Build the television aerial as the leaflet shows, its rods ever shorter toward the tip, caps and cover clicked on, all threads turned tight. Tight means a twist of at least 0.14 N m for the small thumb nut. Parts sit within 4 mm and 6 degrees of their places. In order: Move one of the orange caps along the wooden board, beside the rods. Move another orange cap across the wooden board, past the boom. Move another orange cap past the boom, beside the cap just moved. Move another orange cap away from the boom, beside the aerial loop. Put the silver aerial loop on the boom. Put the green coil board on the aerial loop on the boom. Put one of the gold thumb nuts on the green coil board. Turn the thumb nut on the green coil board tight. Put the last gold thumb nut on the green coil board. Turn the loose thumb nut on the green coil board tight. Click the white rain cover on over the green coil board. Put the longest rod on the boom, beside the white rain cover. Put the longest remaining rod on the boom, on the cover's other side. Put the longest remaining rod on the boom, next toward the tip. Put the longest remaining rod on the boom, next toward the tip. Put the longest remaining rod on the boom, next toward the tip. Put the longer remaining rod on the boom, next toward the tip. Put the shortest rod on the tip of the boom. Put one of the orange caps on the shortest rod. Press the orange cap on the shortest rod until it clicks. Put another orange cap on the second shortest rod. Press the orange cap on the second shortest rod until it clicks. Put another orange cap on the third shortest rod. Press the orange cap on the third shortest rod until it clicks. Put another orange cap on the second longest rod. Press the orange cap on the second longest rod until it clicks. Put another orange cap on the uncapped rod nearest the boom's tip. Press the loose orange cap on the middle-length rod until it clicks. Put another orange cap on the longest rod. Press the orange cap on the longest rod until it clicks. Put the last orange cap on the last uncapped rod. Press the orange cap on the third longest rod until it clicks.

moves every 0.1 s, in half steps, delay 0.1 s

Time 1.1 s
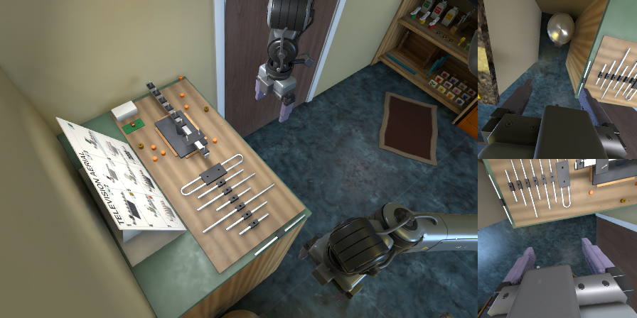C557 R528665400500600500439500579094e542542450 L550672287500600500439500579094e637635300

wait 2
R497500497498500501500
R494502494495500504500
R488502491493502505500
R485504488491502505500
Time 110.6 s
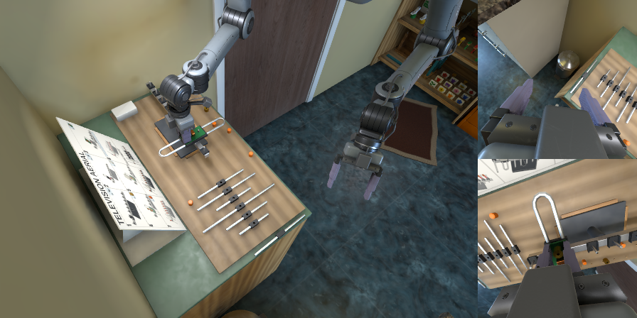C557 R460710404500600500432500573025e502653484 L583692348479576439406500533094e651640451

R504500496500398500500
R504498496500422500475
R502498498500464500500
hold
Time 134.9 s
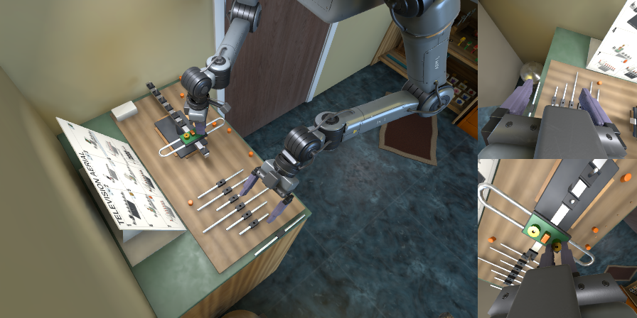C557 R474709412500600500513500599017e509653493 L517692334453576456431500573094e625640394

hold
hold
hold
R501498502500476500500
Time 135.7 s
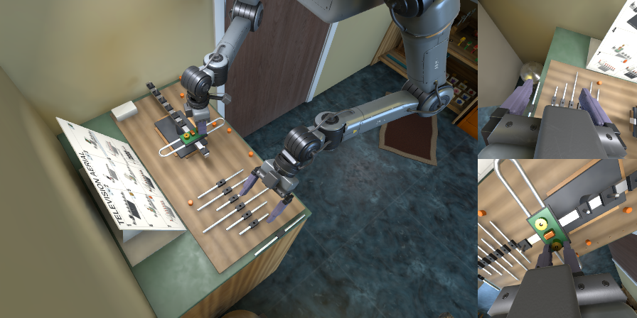C557 R473709414500600500453500588025e511653496 L517692334453577456431500573094e625640394

R494500507500398500500
R493500505500398500500
R493500503500398500500
R494500501499422498475
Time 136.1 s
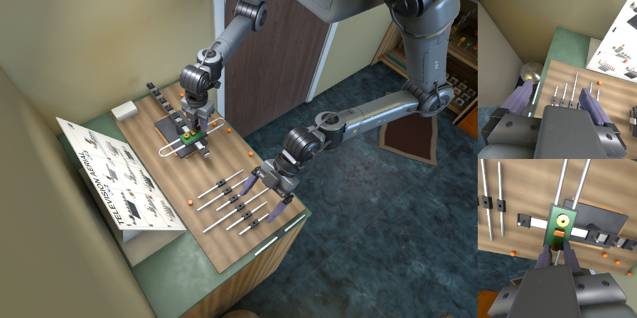C557 R472709415500600500404500529025e514653496 L517692334453576456431500573094e625640394

R498500501500464500500
hold
R500500500500500500500
hold
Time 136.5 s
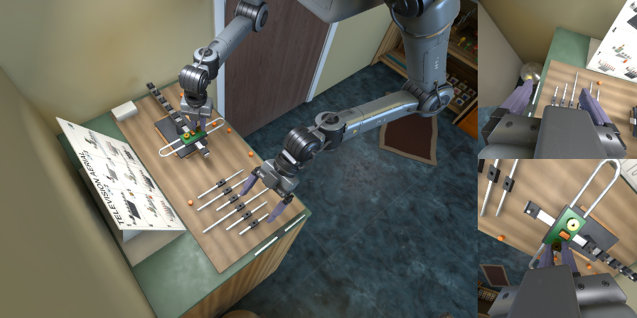C557 R471709415500600500401500513018e514653495 L517692335453577456431500573094e625640394

hold
R502500499500524500500
R504500498500566500500
R506500498500594500500
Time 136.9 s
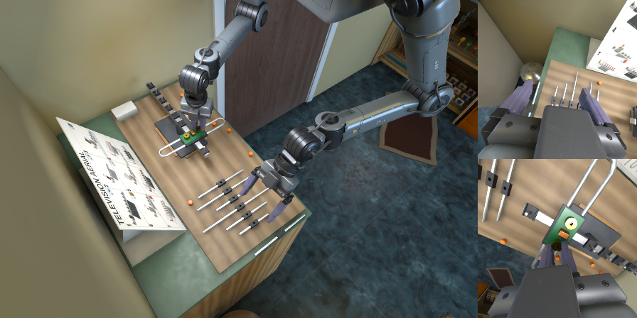C557 R472709415500600500406500535017e514653496 L517692334453577456431500573094e625640394

R507500495500602500500
R506500493500602500500
R503500492500602500500
R501500493500602500500
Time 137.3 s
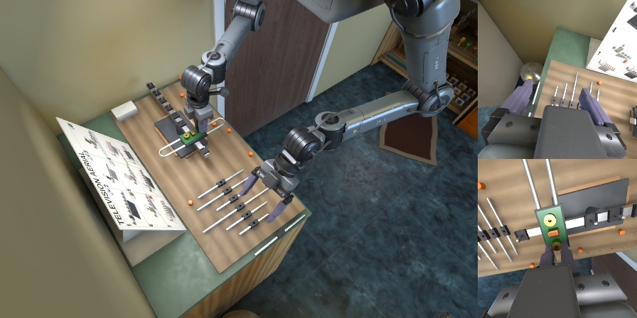C557 R473709414500600500459500591017e511653495 L517692334453577456431500573094e625640394

R500500491498602501500
R499500494498578501500
R498500496500536500500
hold
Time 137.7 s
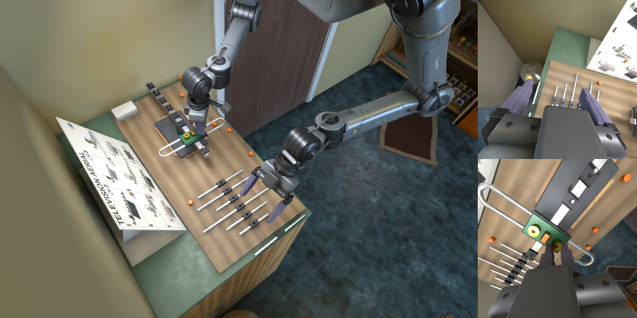C557 R474709412500600500513500599017e508653493 L517692334453576456431500573094e625640394

R498500501500500500500
hold
R498500501500500500510
R498500501500500500508
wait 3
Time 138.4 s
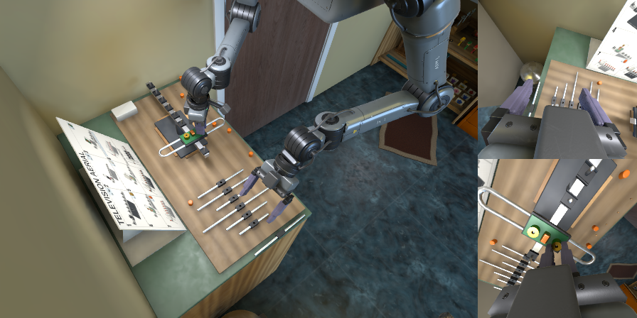C557 R473709413500600500514500599026e508653493 L517692334453576456431500573094e625640394

hold
R503500501500476500500
R500500504500434500500
R500500509500406500500
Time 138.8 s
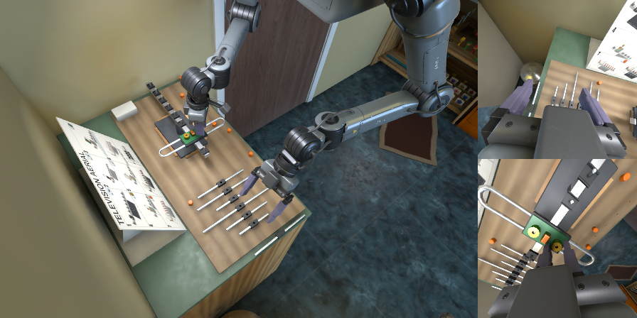C557 R473709413500600500506500600025e509653494 L517692334453576456431500573094e625640394

R498500510499398498500
R496500506499398498500
R495500504500398500500
R493500505500398500500
